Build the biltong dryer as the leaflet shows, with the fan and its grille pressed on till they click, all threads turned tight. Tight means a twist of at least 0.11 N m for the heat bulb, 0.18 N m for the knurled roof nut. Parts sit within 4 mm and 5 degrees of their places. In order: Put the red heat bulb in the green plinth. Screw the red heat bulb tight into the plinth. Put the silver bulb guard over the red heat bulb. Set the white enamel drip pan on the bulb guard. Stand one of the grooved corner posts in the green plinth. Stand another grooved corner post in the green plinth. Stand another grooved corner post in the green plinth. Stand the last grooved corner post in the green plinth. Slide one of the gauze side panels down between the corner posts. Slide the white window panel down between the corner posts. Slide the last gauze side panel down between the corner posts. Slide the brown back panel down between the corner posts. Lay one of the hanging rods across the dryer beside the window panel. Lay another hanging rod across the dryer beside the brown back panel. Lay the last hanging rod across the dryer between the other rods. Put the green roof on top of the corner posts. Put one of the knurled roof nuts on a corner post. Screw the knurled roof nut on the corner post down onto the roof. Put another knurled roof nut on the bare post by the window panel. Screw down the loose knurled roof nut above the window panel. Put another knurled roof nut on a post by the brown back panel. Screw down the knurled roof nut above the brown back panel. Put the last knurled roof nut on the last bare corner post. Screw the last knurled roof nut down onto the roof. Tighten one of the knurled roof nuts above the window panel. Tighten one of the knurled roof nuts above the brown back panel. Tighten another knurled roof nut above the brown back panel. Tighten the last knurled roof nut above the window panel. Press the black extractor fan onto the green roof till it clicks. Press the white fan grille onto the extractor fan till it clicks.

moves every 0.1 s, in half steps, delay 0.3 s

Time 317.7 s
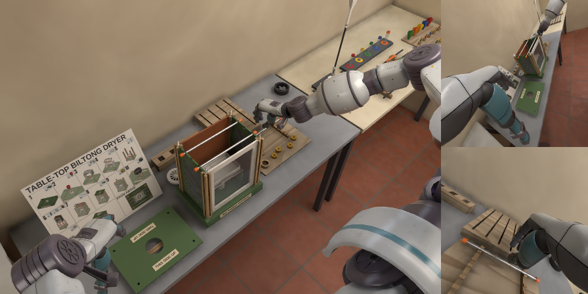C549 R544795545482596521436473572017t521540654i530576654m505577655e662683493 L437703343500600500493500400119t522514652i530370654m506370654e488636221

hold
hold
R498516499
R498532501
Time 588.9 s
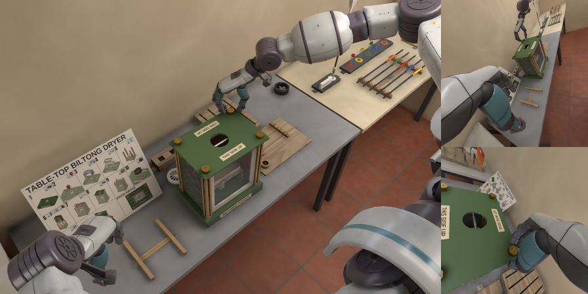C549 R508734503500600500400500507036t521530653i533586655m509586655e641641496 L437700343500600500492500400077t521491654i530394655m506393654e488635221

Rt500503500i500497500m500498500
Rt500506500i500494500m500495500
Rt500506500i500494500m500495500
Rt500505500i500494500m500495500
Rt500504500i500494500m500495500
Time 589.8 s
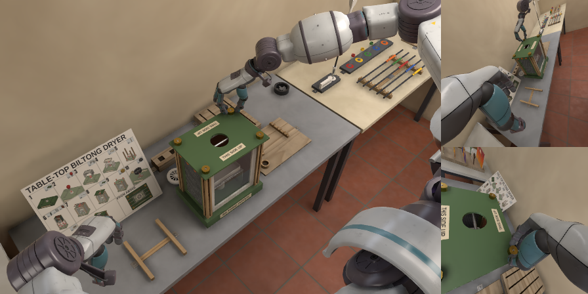C549 R508734503500600500400500507021t522537653i533579655m509579655e641641496 L437700343500600500492500400077t521491654i530394655m506393654e488635221

Rt501515495i499488497m500494496
Rt502522493i498486496m500491495
R500502500
R500502500t502522493i497487496
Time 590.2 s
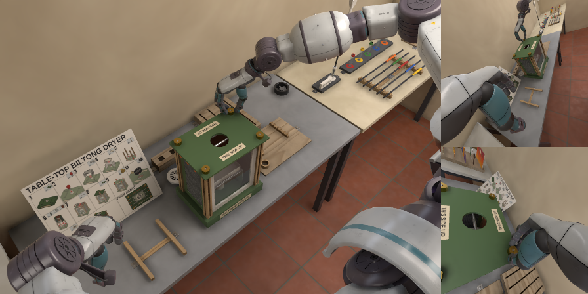C549 R508734503500600500400500507018t522538654i534577655m509576655e641641496 L437700343500600500492500400077t521491654i530394655m506393654e488635221

R500504500t502520493
R500506500500502500500
R500506500500512500500t502521493m499492497
R500504500500522500500t503524492i498485495m499491496
R500504500501528498500t504527491i497484495m499489496
R500504500501530498500t505528490i497484494m499489495
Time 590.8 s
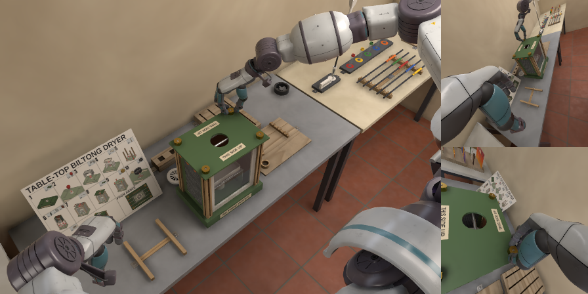C549 R508735503500600500400500508015t522540653i534576655m509574654e641641496 L437700343500600500492500400077t521491654i530394655m506393654e488635221

R500504500501530498500
R500504500500530500500t507528490e490486497
R499504502502532501500
R499504502502532499500t510528490
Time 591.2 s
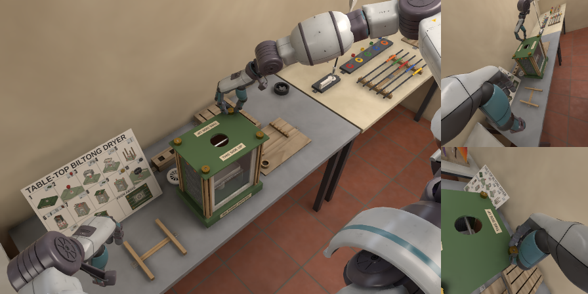C549 R508735502500600500403500525014t519540653i534575655m508574654e640637495 L437700342500600500492500400077t521491654i530394655m506393654e488635221

R499504502501532498500
R499504502500530500500t512528490m500488495
R501504502500524500500
R501504502501518498500t514529490
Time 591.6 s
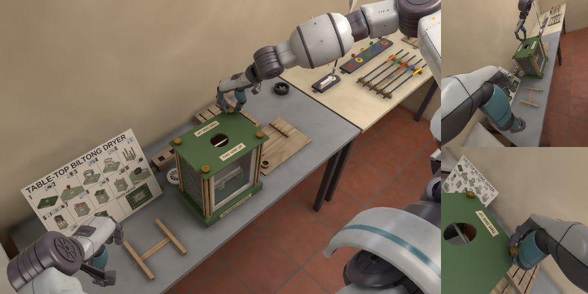C549 R508735502500600500410500544013t516541652i535574654m508574654e638636495 L437700342500600500492500400077t521491654i530394655m506393654e488635221

R499504502501514498500
R499504502500512500500
R501504502500512500500
R501504502500512500500t515529489
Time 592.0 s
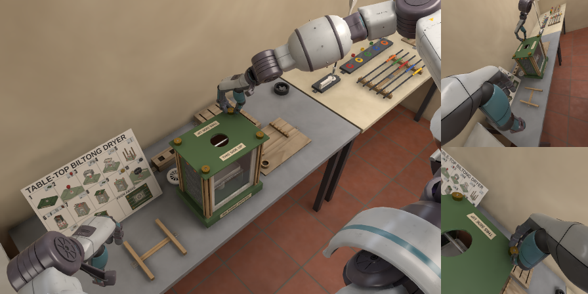C549 R508735502500600499418500557013t516541652i535574654m508575654e637637495 L437700343500600500492500400077t521491654i530394655m506393654e488635221

R499504502501512498500
R499504502501512498500t516529489i496485495e488494499
R499500502500498500500
Rt517529489
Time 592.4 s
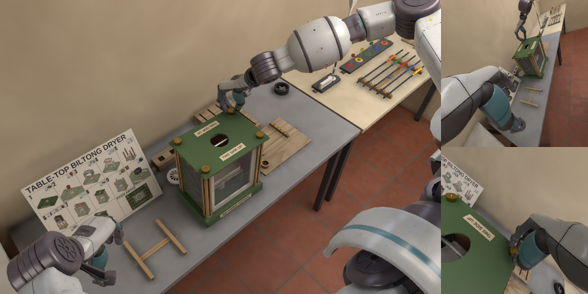C549 R508735502499600500422500563013t516541652i535574654m509575654e636637495 L437700342500600500492500400077t521491654i530394655m506393654e488635221

hold
hold
Rt517529489i496484494
R500502500500504500500t514524492i497487495m499490495
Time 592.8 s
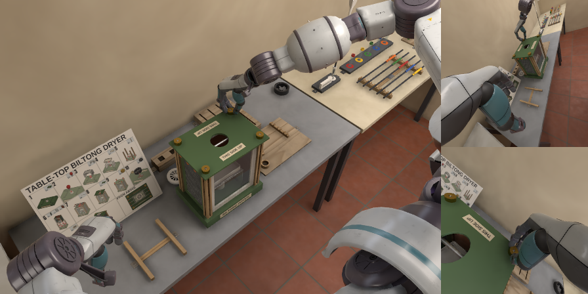C549 R508735502499600500422500563014t517541652i535574655m509575654e636637495 L437700343500600500492500400077t521491654i530394655m506393654e488635221

Rt506509498i499495499m500496499
Rt499500500i500501500m501500500
Rt500499500m500501500
Ri499501500
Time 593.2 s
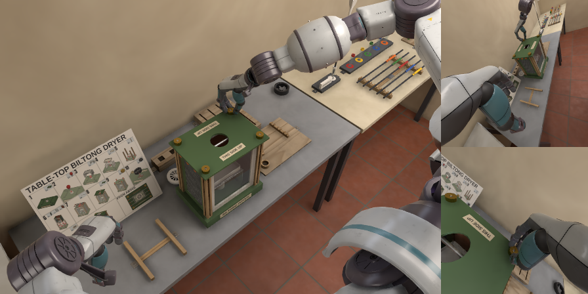C549 R508735502499600500422500563014t517541652i535575655m508575654e636637495 L437700343500600500492500400077t521491654i530394655m506393654e489635221

Rt501500500i499501500m500501500
Rt501498500i500502500m500503500
Rt503494500i500507499m500507500
Rt505490500i499511499m500510500
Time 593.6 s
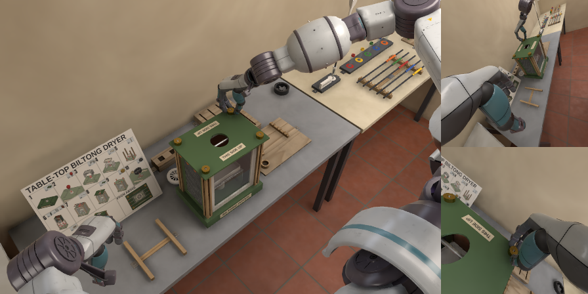C549 R508735502499600500423500564018t516538653i535577655m508576654e636637495 L437700343500600500492500400077t521491654i530394655m506393654e488635221

Rt504493500i499511499m500507500
Ri499504500
hold
Ri500498500
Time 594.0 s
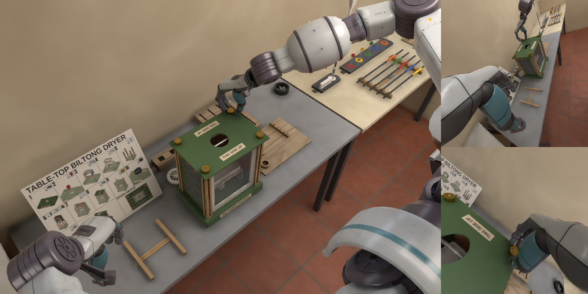C549 R508735502499600500423500564034t520531653i534585654m509585654e636637495 L437700343500600500492500400077t521491654i530394655m506393654e488635221

R500494500
R500490500i500499500
R500490500
R500496500
hold
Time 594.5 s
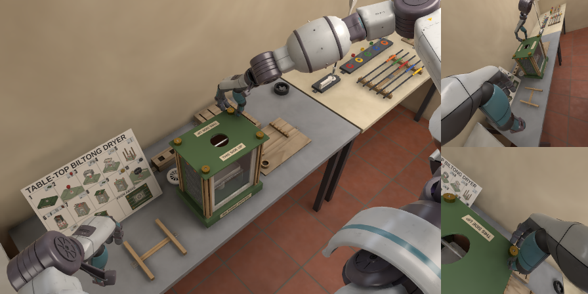C549 R508734502499600500423500564037t521529653i534587654m509586654e636637495 L437700343500600500492500400077t521491654i530394655m506393654e489635221

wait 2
R500498500
R500486500
R500470500
R500452500
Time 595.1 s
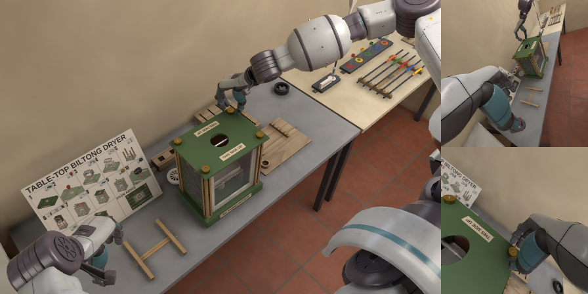C549 R508733502499600500423500564037t521529653i534586654m509586654e637636495 L437700343500600500492500400077t521491654i530394655m506393654e488635221

R501446498
R509460488500502500500
R519482476500504500500
R535502460501508498500e521490499
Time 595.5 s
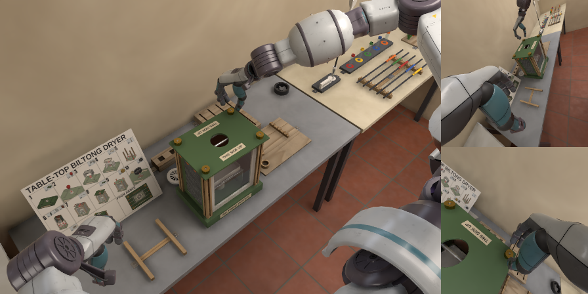C549 R508726502499600500423499564037t521529653i534586654m509586654e638634494 L437700343500600500492500400077t521491654i530394655m506393654e489635221

R549508440501510498500e527492499
R566512420500514500500e535496499
R575516410498516499500e537502501
R573516411499516498500e529504501
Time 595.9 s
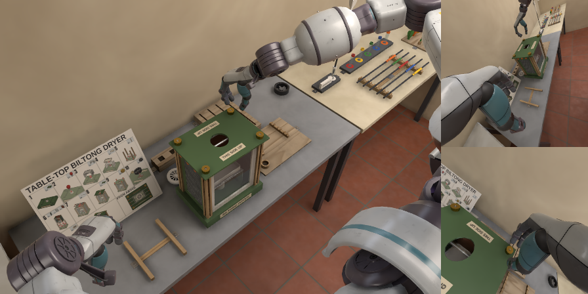C549 R513723496499600500426500567037t521529653i534586654m509586654e641631494 L437700343500600500492500400077t521491654i530394655m506393654e488635221

R561514425501514498500e518504501
R543508445501510498500e510502501
R530510464499506498500e504502501
R515506483
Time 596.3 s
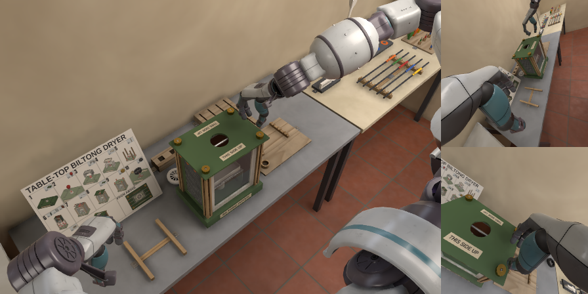C549 R528726479499600500433499574037t521529653i534586654m509586654e649631494 L437700343500600500492500400077t521491654i530394655m506393654e488635221

hold
hold
hold
hold
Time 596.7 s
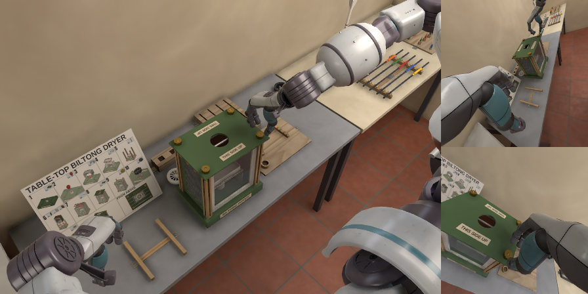C549 R533727472499600500436499577037t521529653i534586654m509586654e651632494 L437700343500600500492500400077t521491654i530394655m506393654e488635221

R499510498
R500520494501498498500
R502528494
R501528498500498500500
R502526501
